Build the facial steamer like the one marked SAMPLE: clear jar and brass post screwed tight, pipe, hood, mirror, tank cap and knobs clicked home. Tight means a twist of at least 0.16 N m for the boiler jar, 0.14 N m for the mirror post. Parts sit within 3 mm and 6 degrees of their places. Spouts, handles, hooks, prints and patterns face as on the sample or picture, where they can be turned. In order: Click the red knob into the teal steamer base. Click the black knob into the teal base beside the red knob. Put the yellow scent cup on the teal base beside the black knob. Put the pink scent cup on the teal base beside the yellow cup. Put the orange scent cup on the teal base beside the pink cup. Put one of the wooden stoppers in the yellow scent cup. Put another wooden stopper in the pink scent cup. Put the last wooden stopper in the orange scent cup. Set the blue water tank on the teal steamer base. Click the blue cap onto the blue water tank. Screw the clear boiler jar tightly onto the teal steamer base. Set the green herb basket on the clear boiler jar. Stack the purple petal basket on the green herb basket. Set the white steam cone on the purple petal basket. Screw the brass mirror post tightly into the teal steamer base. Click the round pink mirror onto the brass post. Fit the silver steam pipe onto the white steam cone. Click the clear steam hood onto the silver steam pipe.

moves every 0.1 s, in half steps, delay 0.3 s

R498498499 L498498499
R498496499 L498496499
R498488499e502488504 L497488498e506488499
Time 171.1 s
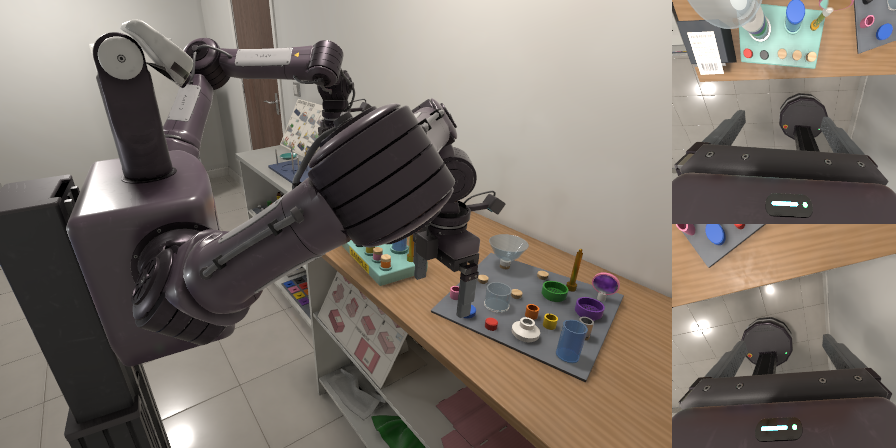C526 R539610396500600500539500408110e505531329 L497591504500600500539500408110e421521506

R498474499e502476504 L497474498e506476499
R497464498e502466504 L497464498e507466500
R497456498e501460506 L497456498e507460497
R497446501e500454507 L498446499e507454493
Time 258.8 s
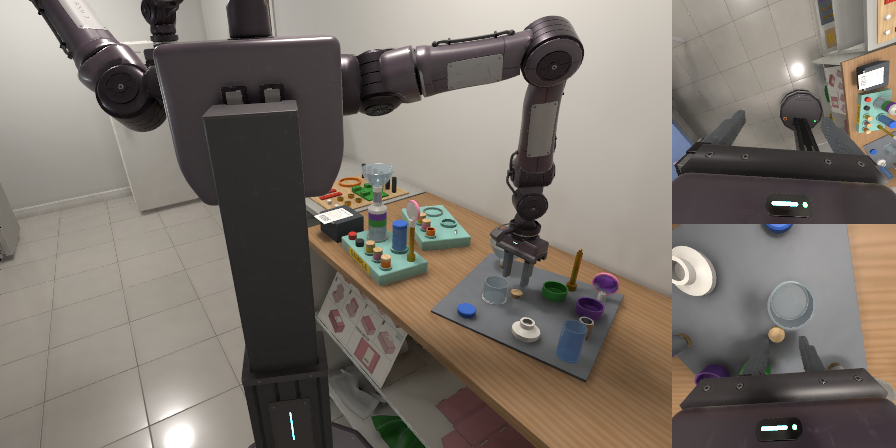C526 R608658468499600500453500588042e590519443 L386545546500600500599500512110e362475474

R498498496498500499500
hold
hold
R498510499
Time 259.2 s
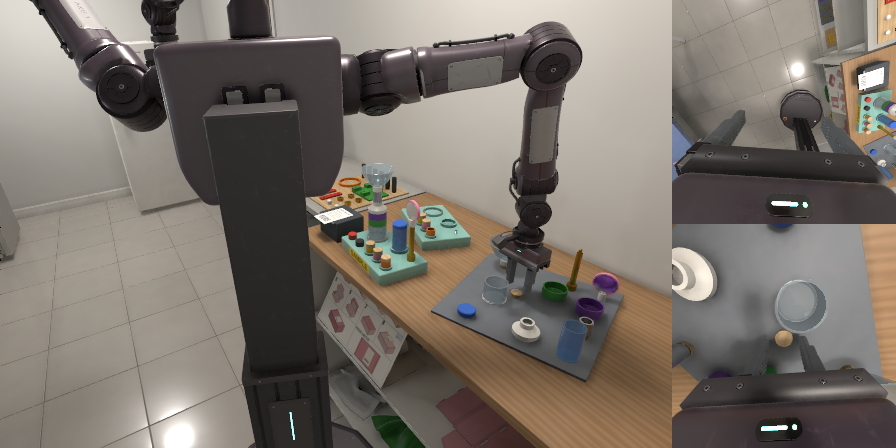C526 R608659467500600500454500589042e590520443 L386545546500600500599500512110e362475474

R498522499
R500522500e506514532
R498516499e504506531
R498508499
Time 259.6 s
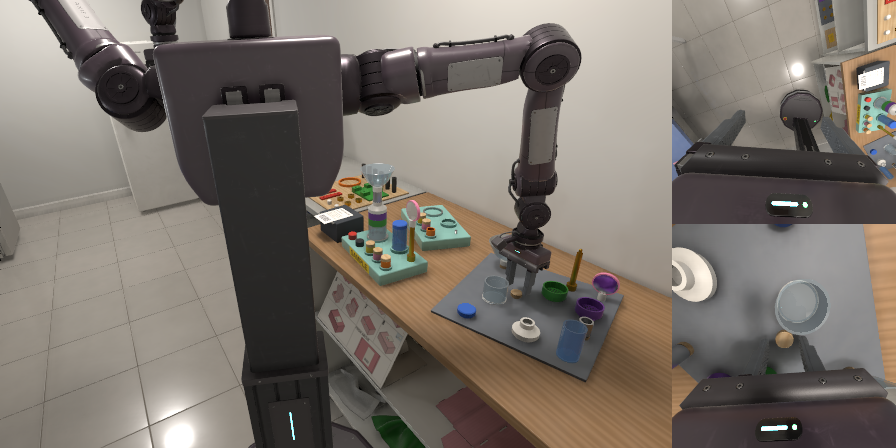C526 R608662467500600500454500589042e591522446 L386545546500600500599500512110e362475474

hold
R498498496
hold
hold
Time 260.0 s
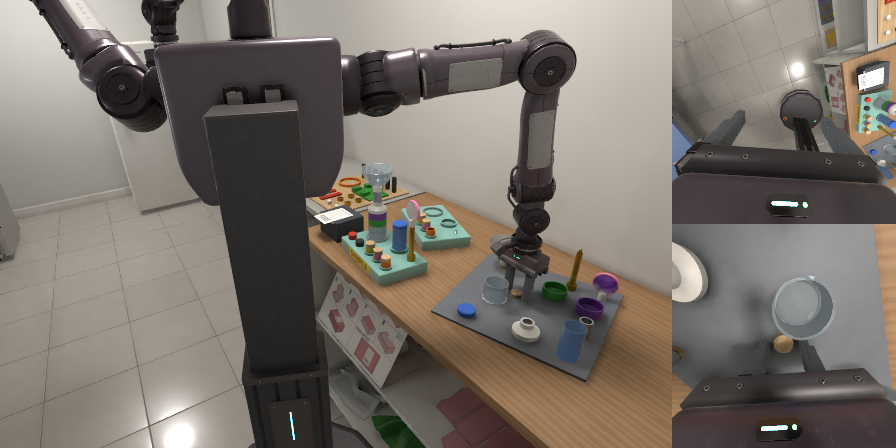C526 R609665467500600500454500589042e591523450 L386545546500600500599500512110e363476474

hold
R498498499500502500460
R498498499500502500460
R499498497502500501460
hold
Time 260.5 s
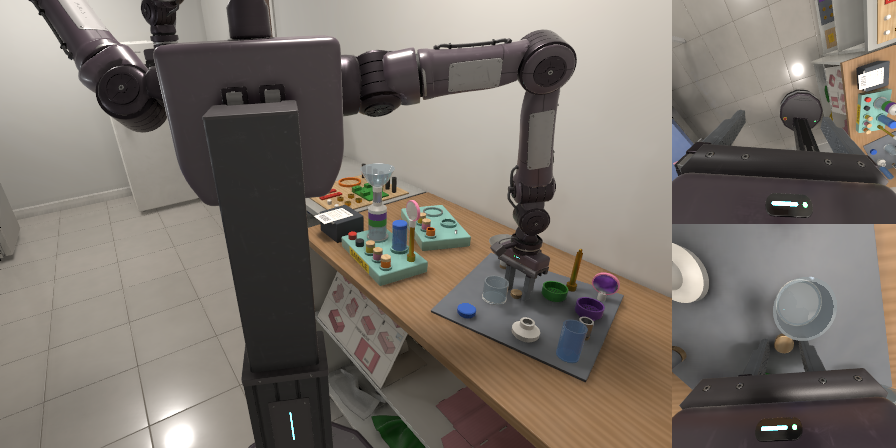C526 R608664467500600500455500589042e591523450 L386545546500600500599500512110e363476474

R499498497501500498469
hold
R498492499500500500500
R498478499e498482496
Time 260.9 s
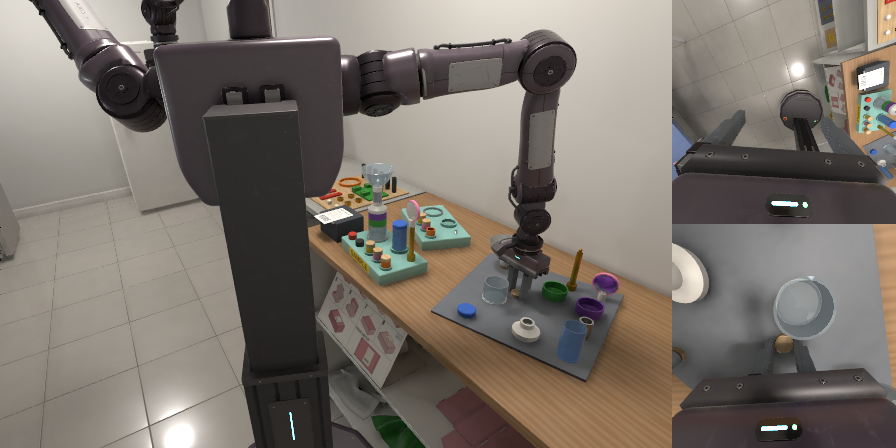C526 R609664467500600500455500589026e591523450 L386545546500600500599500512110e363476474

R497458498
R494434501
R488424516500496500500
R476432539500490500500
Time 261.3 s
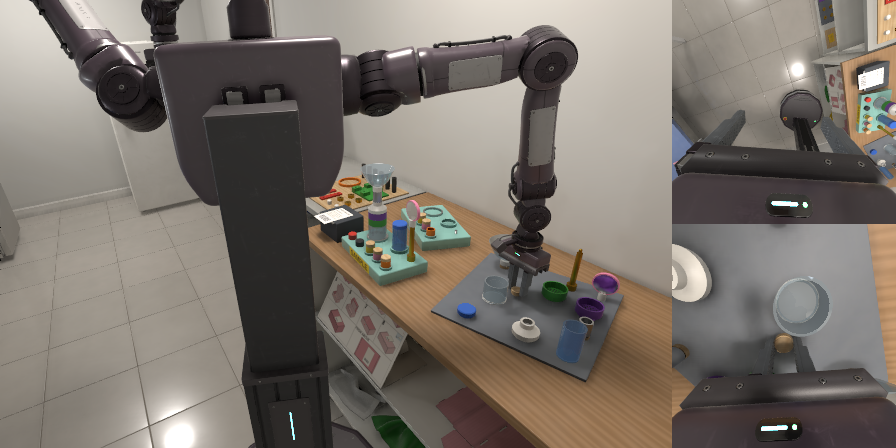C526 R608660467500600500455500589026e590519447 L386545546500600500599500512110e362476474

R464454562500484500500
R453482579500480500500
R448498588500478500500
R448502592500478500500
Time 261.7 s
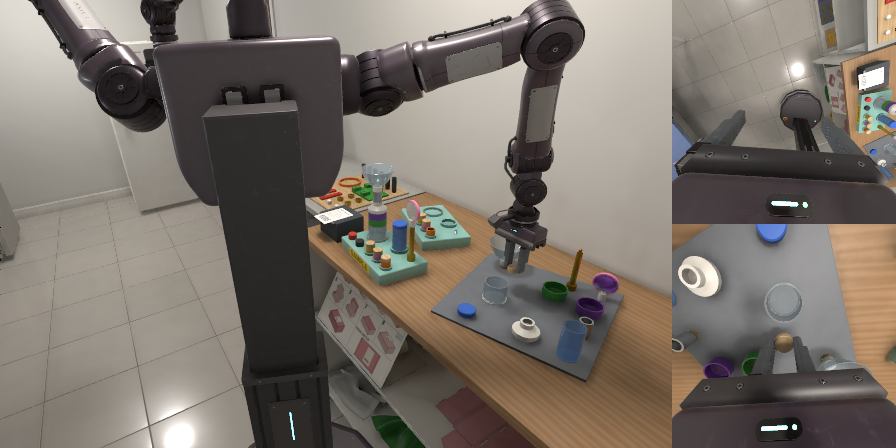C526 R604646475500600500449500586026e588510442 L386545545500600500599500512110e362476474

R447500589500478500500
R446498587500478500500
R446498587502478501500
R448500588500478500500
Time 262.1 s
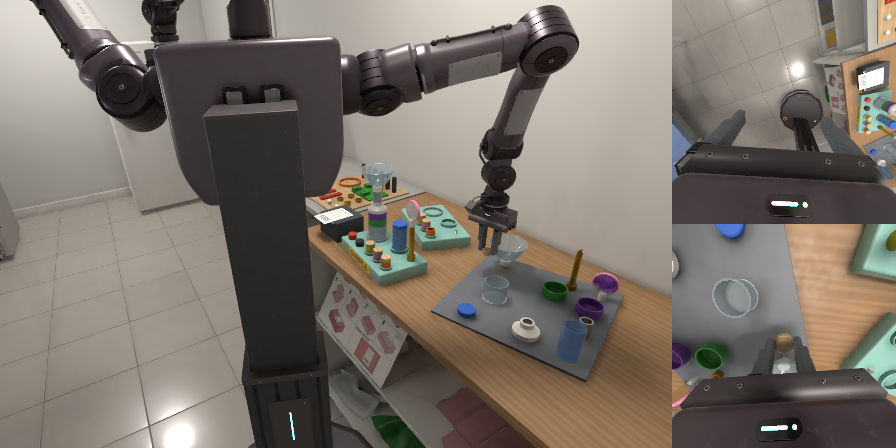C526 R593646495500600500435500576026e590516450 L386545546500600500599500512110e363476474

R449500590500478500500
R449500590500478500500
R449500586500478500500
R450498584501478498500
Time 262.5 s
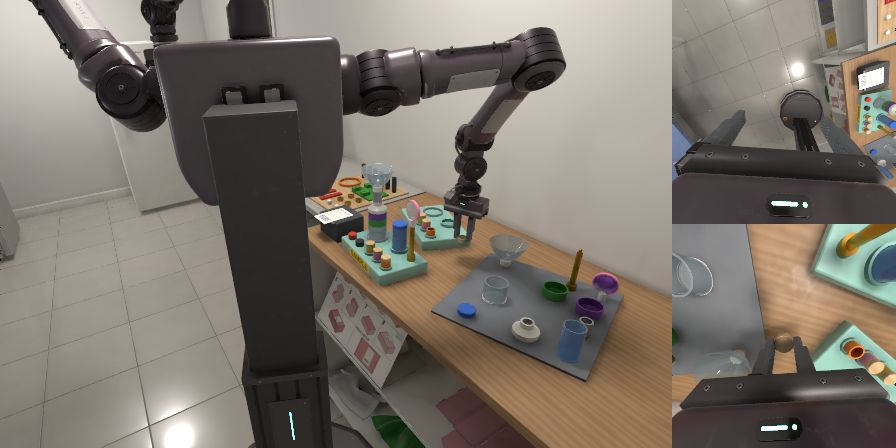C526 R581646515500600500423500564026e592525462 L386545545500600500599500512110e362476474

R457498572501482498500
R467498553500488500500
R479498534502492501500
R487498518
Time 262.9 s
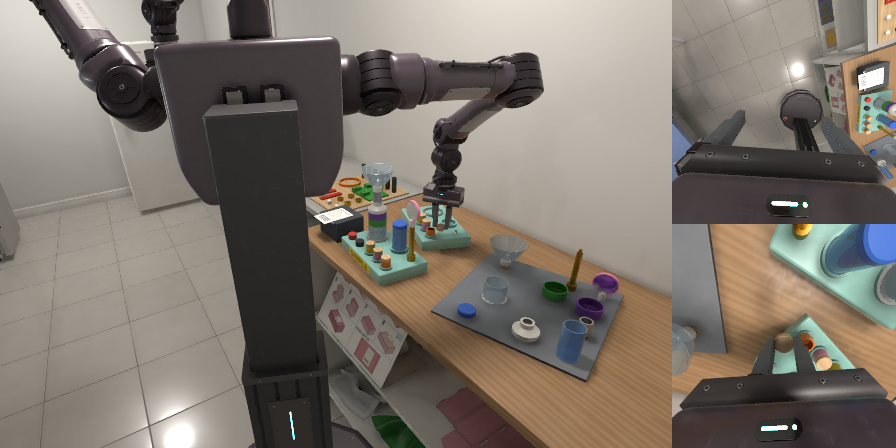C526 R571646534500600500414500551026e590536475 L386545546500600500599500512110e362475474

R494498506501498498500
hold
hold
hold
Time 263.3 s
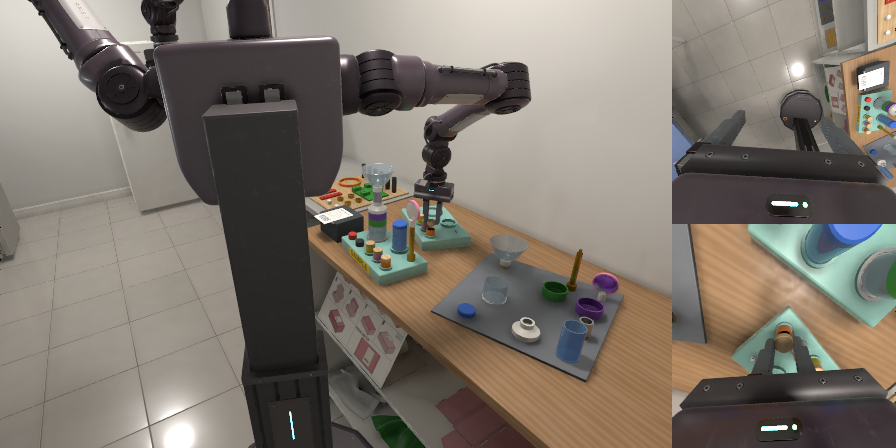C526 R568646539500600500412500548026e588538479 L386545546500600500599500512110e362475474

R497506498
R499514497
R499514497
R497512498e496500514
R497514498e495500516
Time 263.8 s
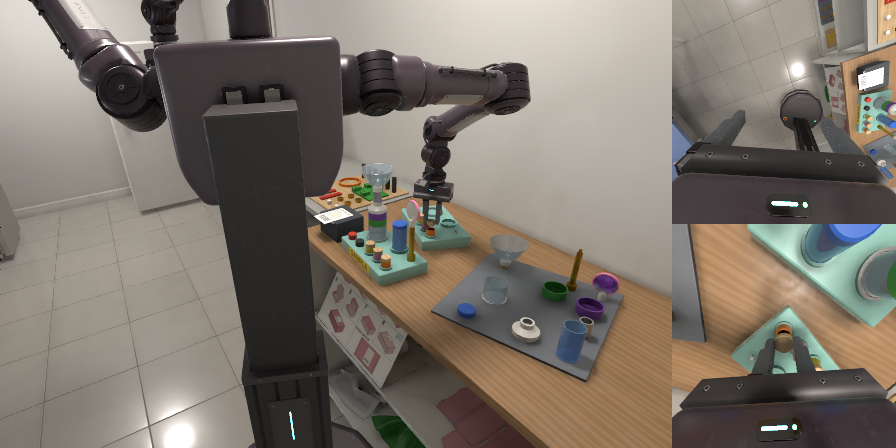C526 R568648539500600500412500547026e588539479 L386545546500600500599500512110e362475474

R498514499e495506511
R499512494e496512507
R499512497e496512507
R499512497e497508505
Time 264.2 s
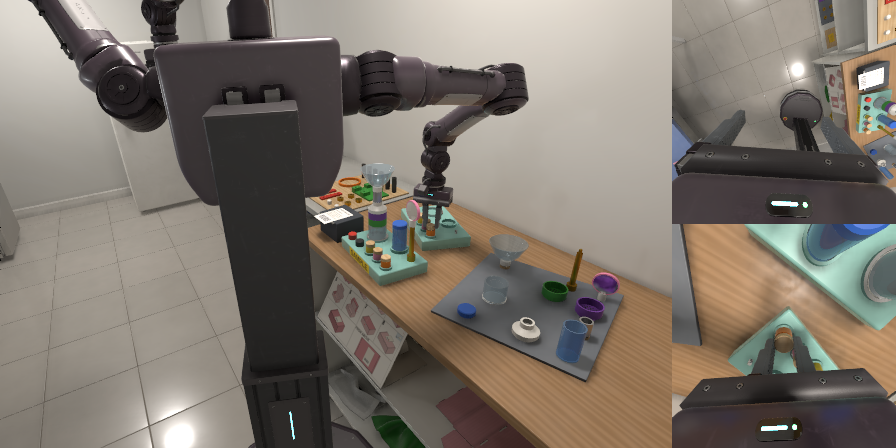C526 R568651539500600500412500548026e587539481 L386545546500600500599500512110e362476474

R499514497e496504510
Re496504510
R499512497
R499508497
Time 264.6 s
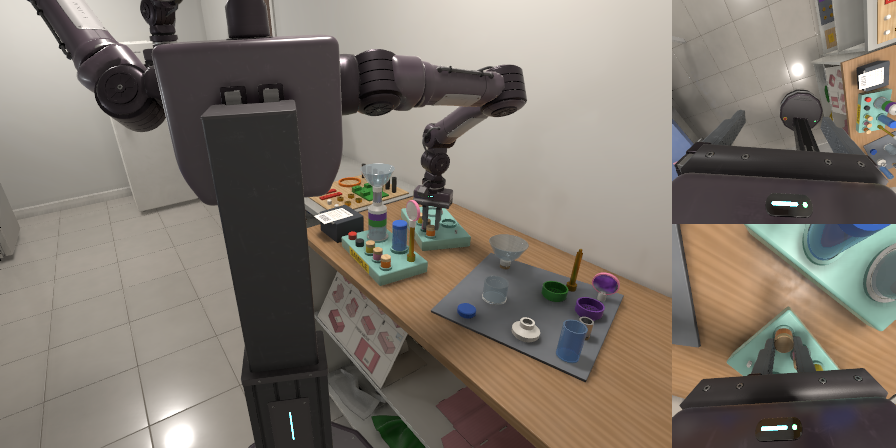C526 R568652539501600500412500548026e587540481 L386545545500600500599500512110e362475474

R499502497
hold
hold
hold
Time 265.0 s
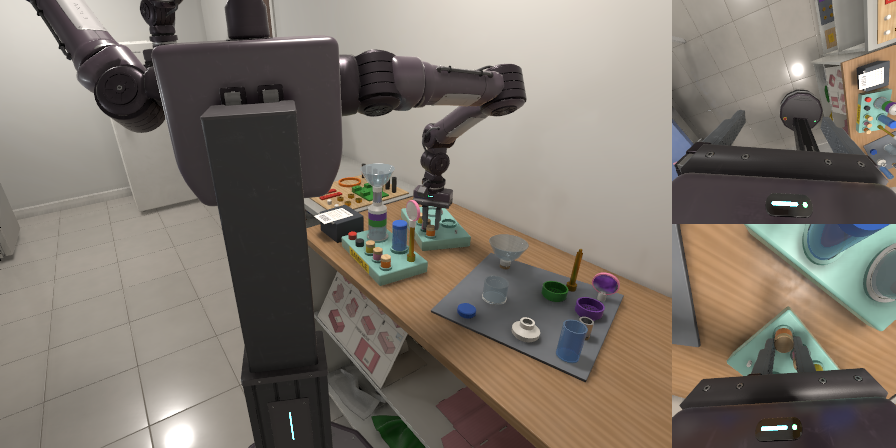C526 R568652539501600500412500548026e587540481 L386545546500600500599500512110e363476474

hold
R498502496500500500532
hold
hold
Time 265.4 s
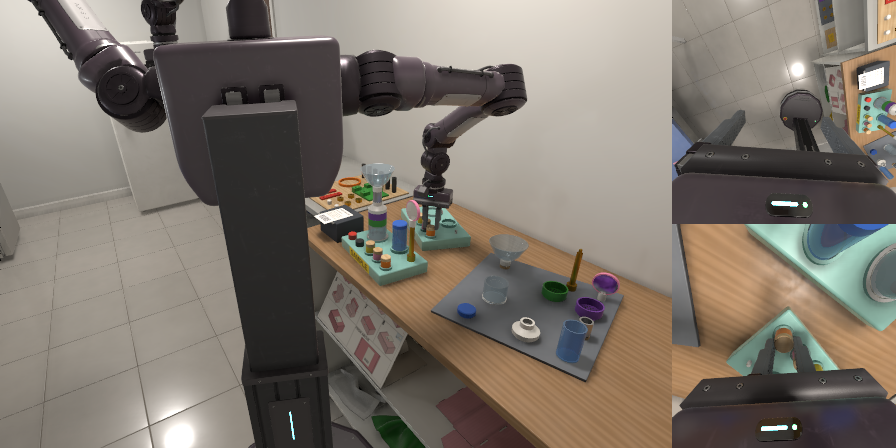C526 R568651539500600500412500548026e587539481 L386545545500600500599500512110e362476474

hold
R499500497
R499496497
R499494497
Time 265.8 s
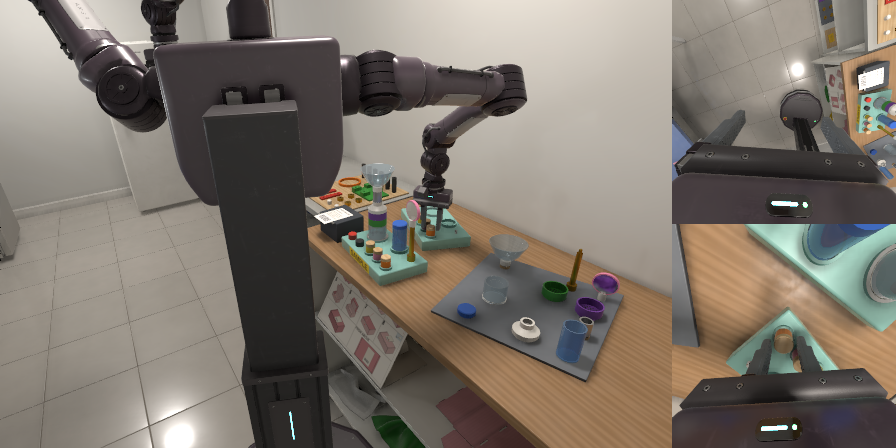C526 R568652539500600500412500547050e587540481 L386545546500600500599500512110e362476474

R499478497
R500464493
R508462468
R521470440
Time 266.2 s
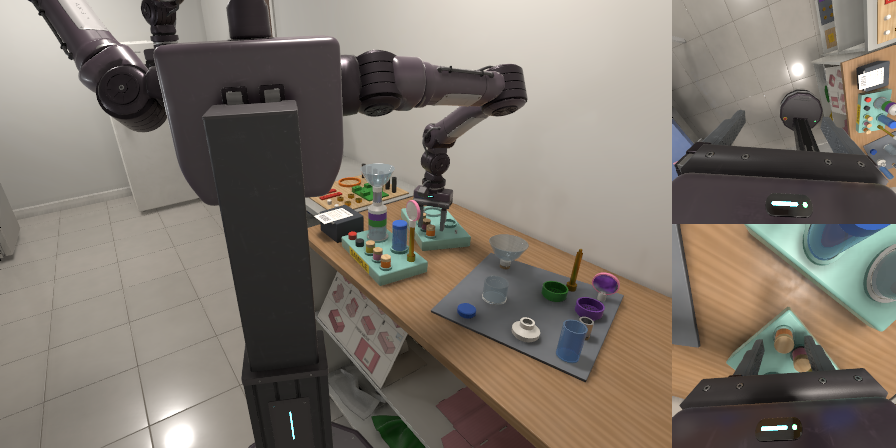C526 R568650539500600500412500547058e588539481 L386545546500600500599500512110e362476474

R531482416
R533490405
R533494401
R533496401
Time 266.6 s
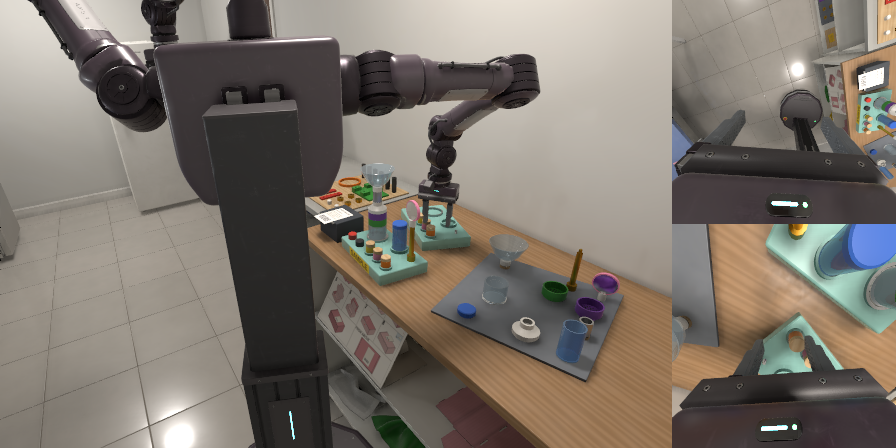C526 R572644528500600500412500548058e591532469 L386545546500600500599500512110e362476474

R534494403
R534494403
R533494401
R533494401
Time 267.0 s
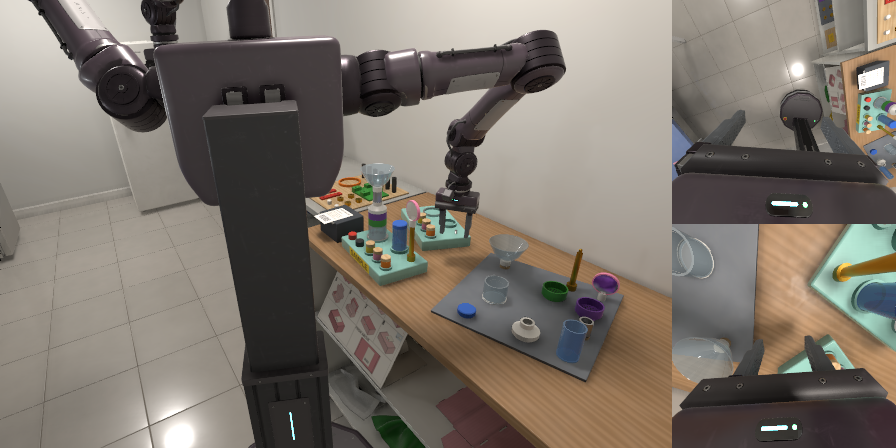C526 R580643507501600500412500548058e591521454 L386545546500600500599500512110e362476474

R535494402e483460452
R535496402e482466453
R535496402
R535496402
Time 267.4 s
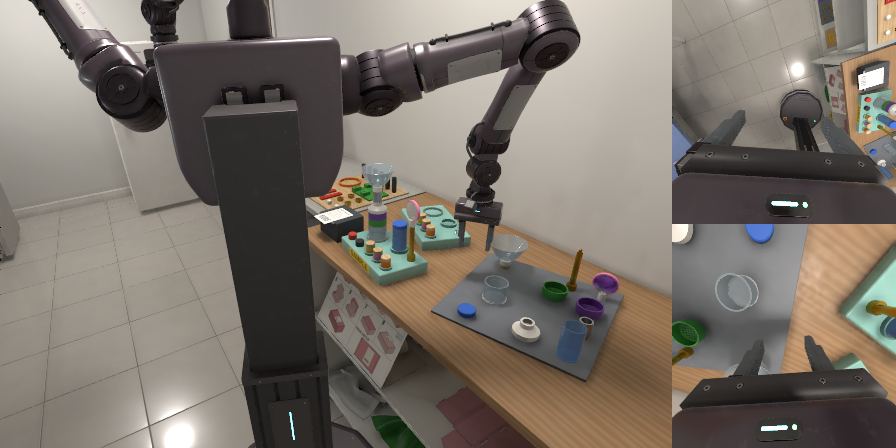C526 R588642485500600500412500547058e588510443 L386545546500600500599500512110e362475474

R534498403
R534498403e484480476
R535498402e485486474
R533500401e488490478
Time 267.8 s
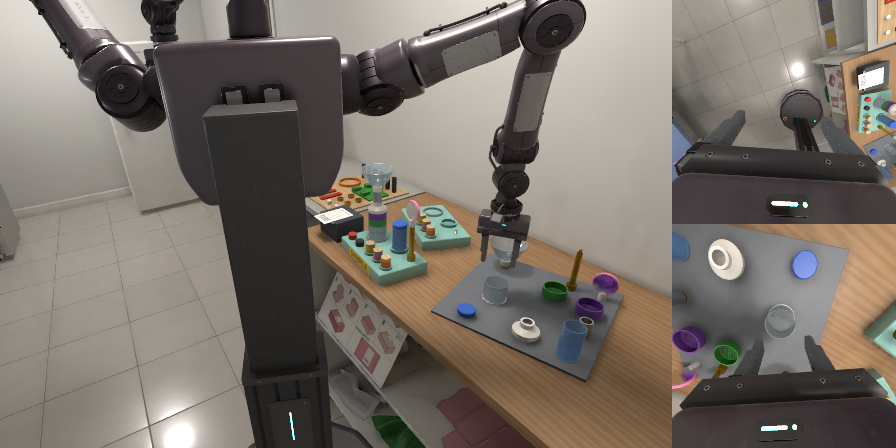C526 R596642464500600500412500547058e584503436 L386545546500600500599500512110e362475474

R533502401e492496483
R535502402e495502485
R535502402500500500500e497508486
R534504403e500514486
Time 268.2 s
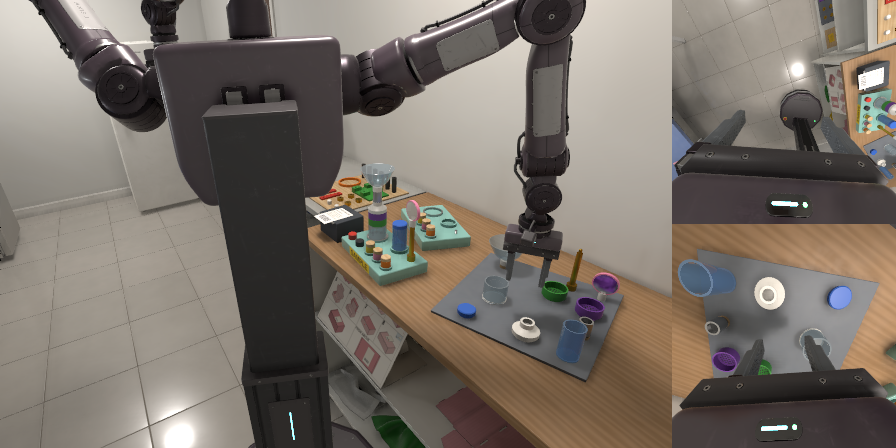C526 R604642443500600500412500547058e581501431 L386545545500600500599500512110e363476474

R530504413e501518484
R525504426e501518484
R517502447
R510500469
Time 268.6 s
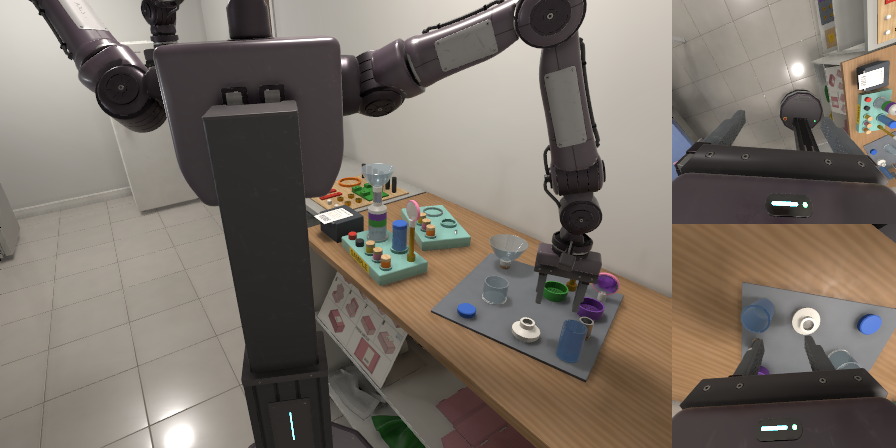C526 R612643422500600500412500547058e581503428 L386545546500600500599500512110e363475474

R504500486
hold
hold
hold
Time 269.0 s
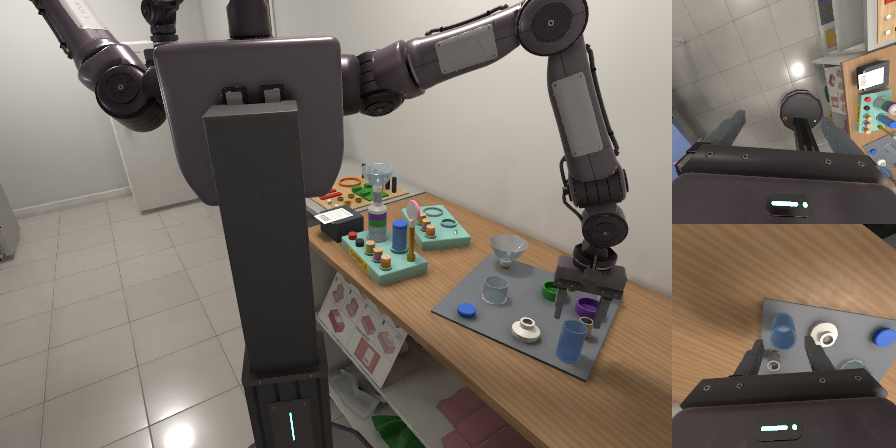C526 R615644415500600500412500547058e581506426 L386545546500600500599500512110e363476474

R499510497e494512480
R499522497e488528459
R499530497e484540450
R499532497e483544452
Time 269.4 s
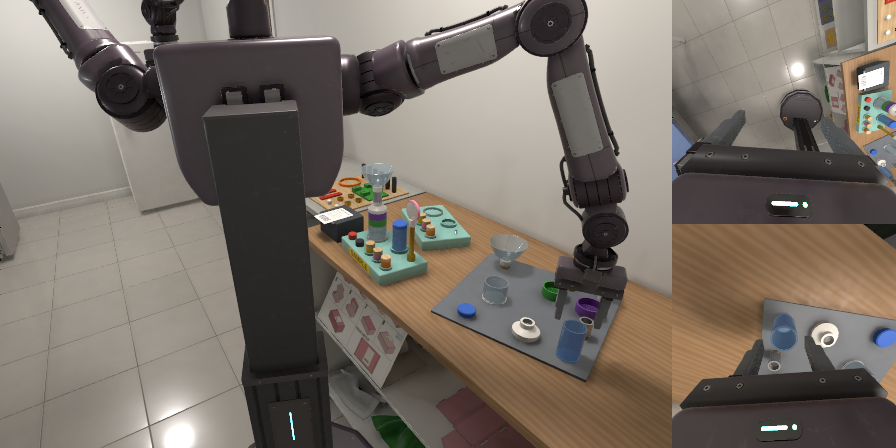C526 R615645415500600500412500547058e580507424 L386545546500600500599500512110e363476474

R497528498e485538463
R497518498e490526478
R498508499
hold
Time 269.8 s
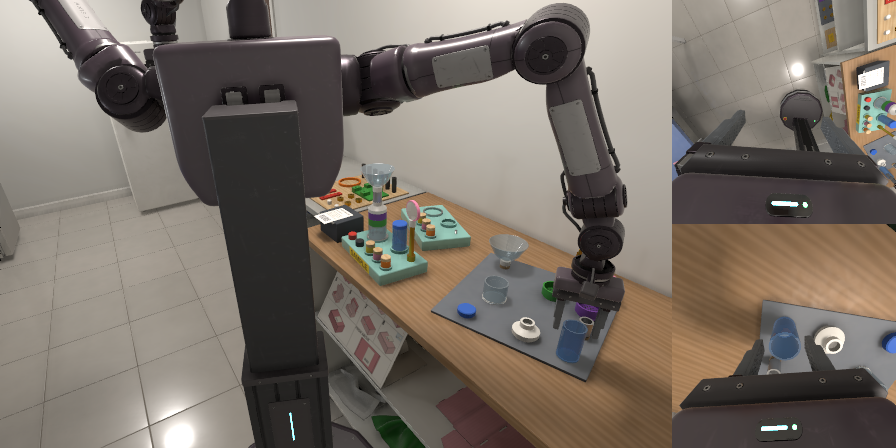C526 R615651414500600500412500547058e577515414 L386545545500600500599500512110e363475474

hold
hold
R499498497500500500460
R499498497500500500460
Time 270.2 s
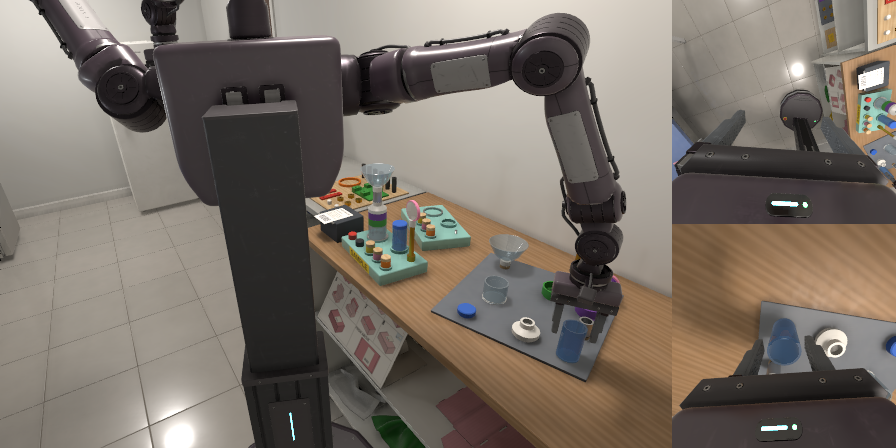C526 R615653415500600500412500547058e576517413 L386545546500600500599500512110e363476474

R498498499500500500460
hold
R498500499500500500460
R498500496500500500460
R498498496500500500490
R498486496500500500490
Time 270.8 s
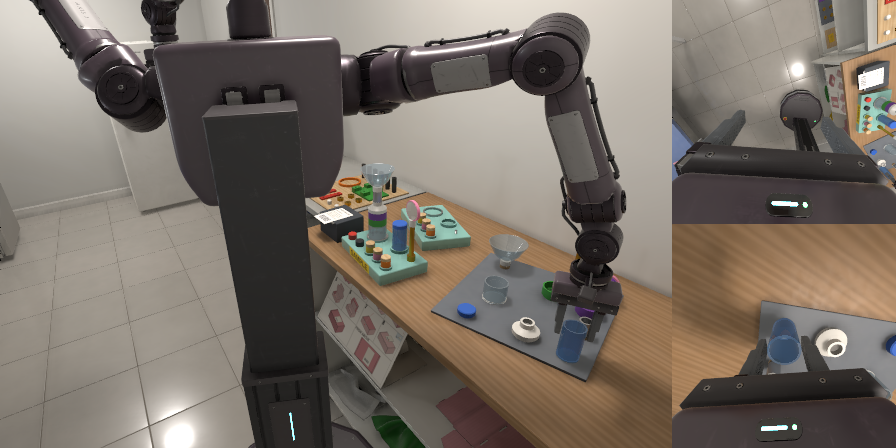C526 R615653415500600500412500547043e576517413 L386545546500600500599500512110e363476474

R498470503500500500490
R492454524
R486444553
R484448579
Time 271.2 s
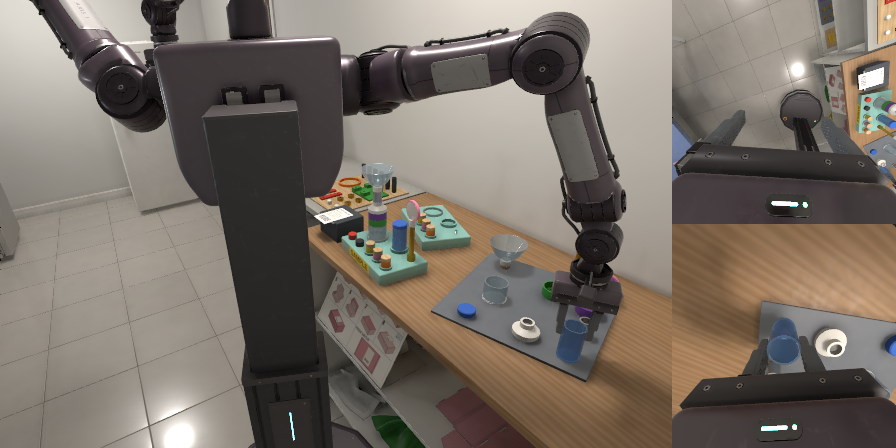C526 R615651415500600500412500547042e576514414 L386545546500600500599500512110e363476474

R481460594e508460536
R479470602
R478478604
R477480606
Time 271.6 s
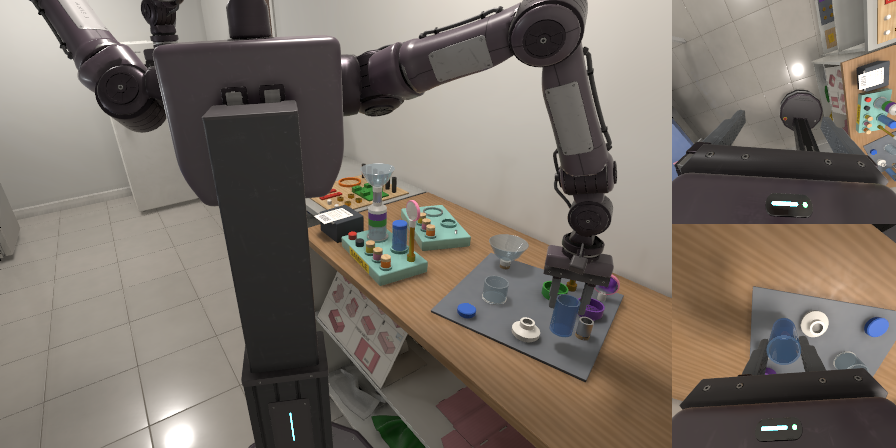C526 R612640428500600500412500547042e576504418 L386545546500600500599500512110e363476474

R478480604e513504520
R478478604e514510518
R478478604
R478480604
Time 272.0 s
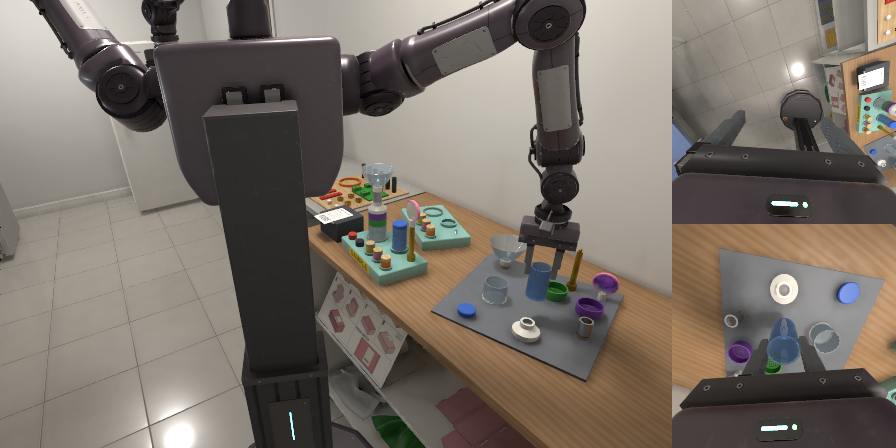C526 R608635452500600499412500547042e578502424 L386545546500600500599500512110e363475474

R480480605
R479486607e527530540
R477492606e529540544
R477494606
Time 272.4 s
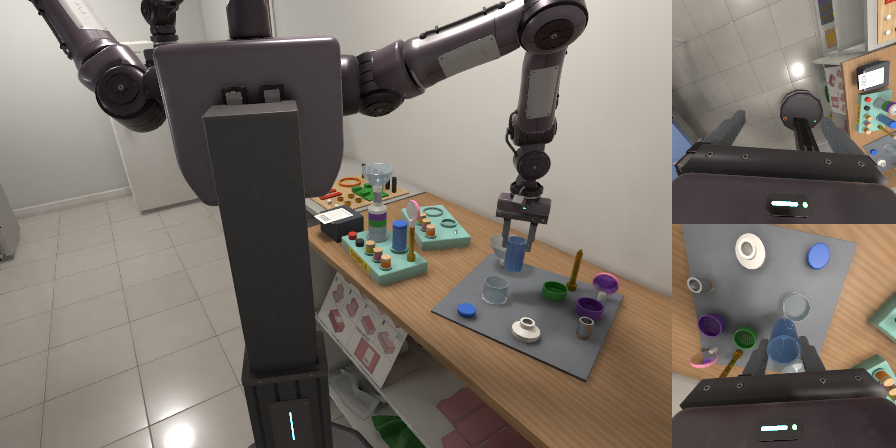C526 R603631475500600499412500547042e583505432 L386545546500600500599500512110e363476474

R479496607
R477500606
R477502606
R479510607
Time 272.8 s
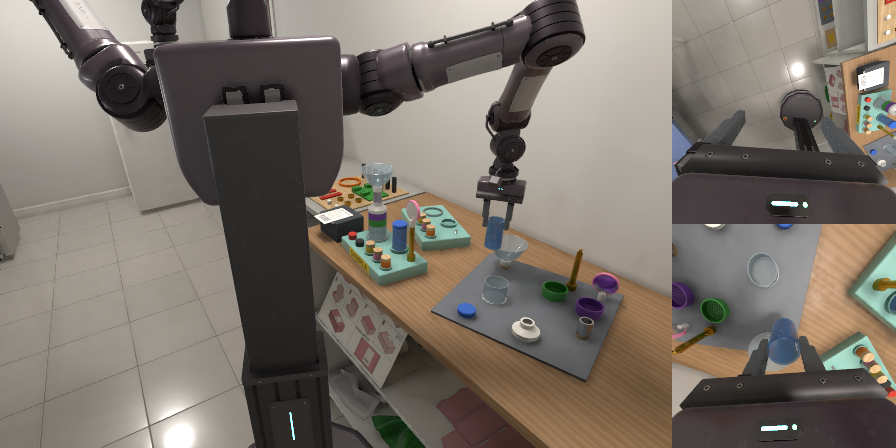C526 R599629499500600499412500547042e589514444 L386545546500600500599500512110e362475474

R478516604
R478520604
R478522604
R479522602
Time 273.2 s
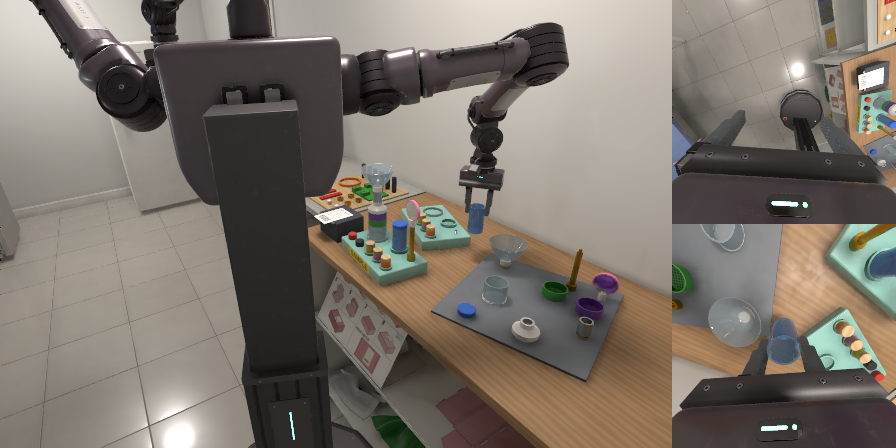C526 R594631523499600499412500547042e592525462 L386545546500600500599500512110e362475474

R478522597e470552590
R482516578e469534577
R489508556
R493506531
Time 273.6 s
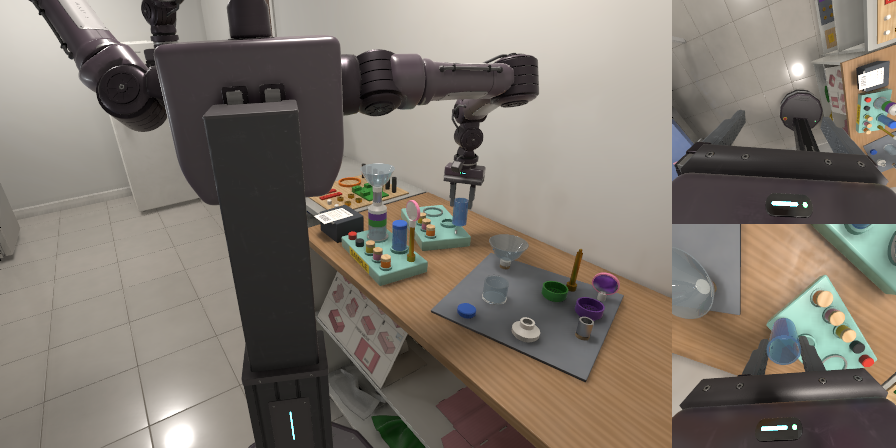C526 R590636546499600499412500548042e587538481 L386545546500600500599500512110e362475474

R494502513
R498498503503500499500
hold
hold
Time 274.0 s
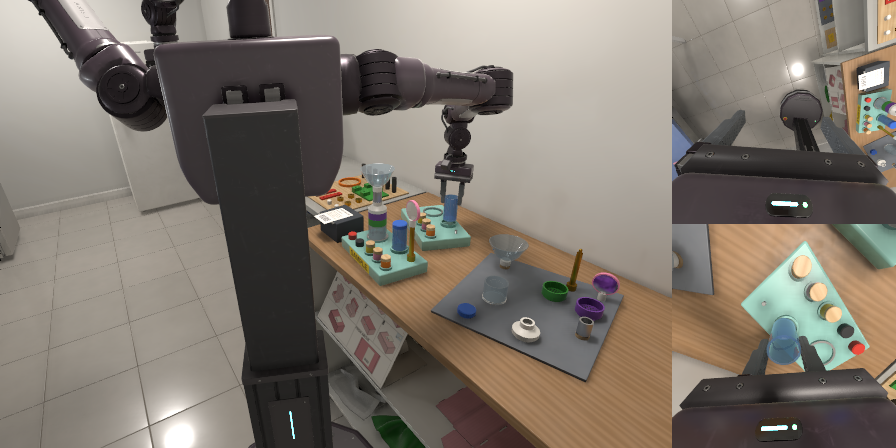C526 R587639558500600499412500547042e583541490 L386545546500600500599500512110e362475474

hold
R497506498
R497512498
R498512496
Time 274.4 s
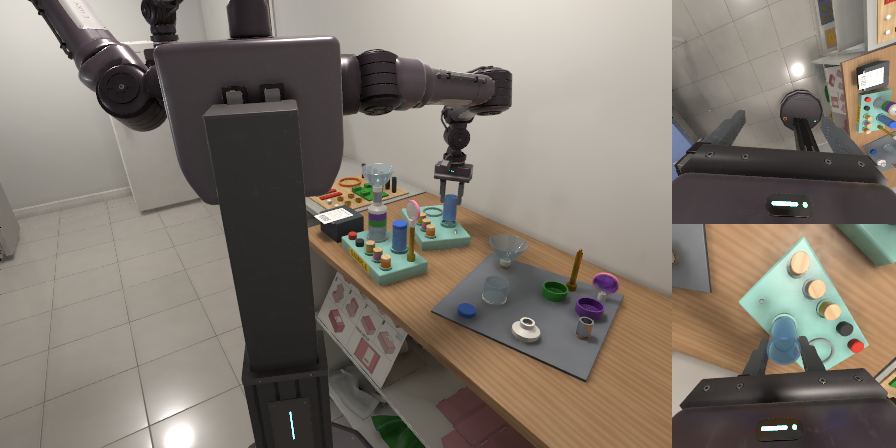C526 R587639558500600500412500547042e584541489 L386545546500600500599500512110e362475474

R498512496
R498516496
R498518496
R498512499
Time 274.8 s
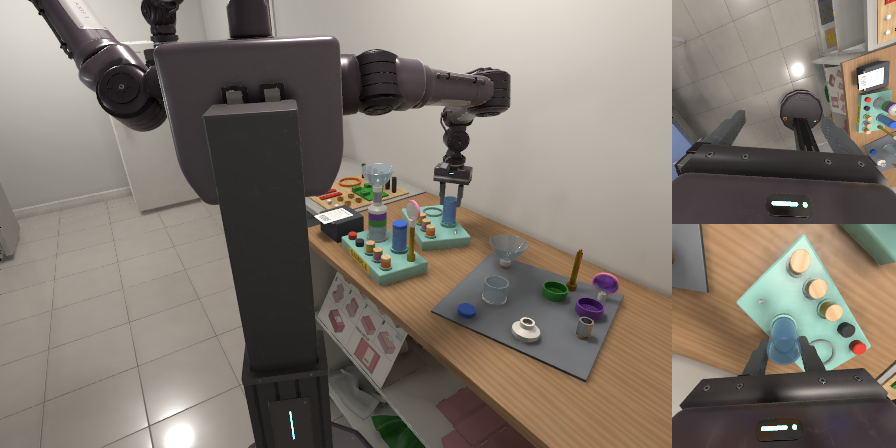C526 R587642558500600500412500548042e583542490 L386545546500600500599500512110e362475474

hold
hold
hold
R499502497500500500515
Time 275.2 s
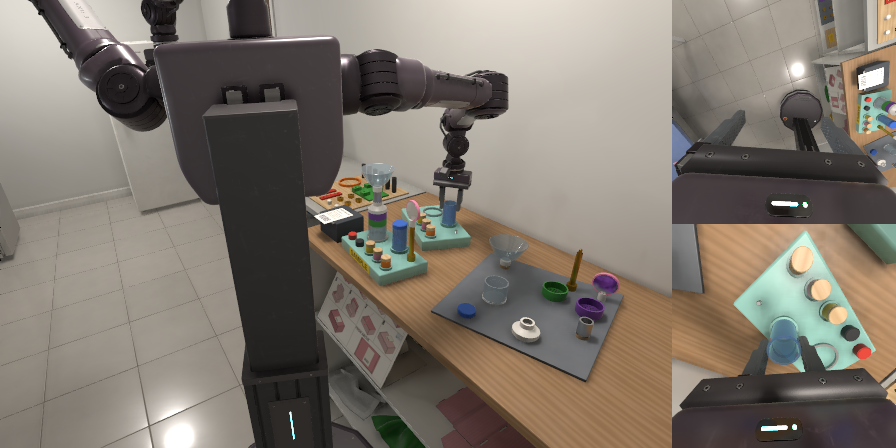C526 R587644558500600500412500548042e582544491 L386545545500600500599500512110e362475474

hold
hold
hold
R498496496
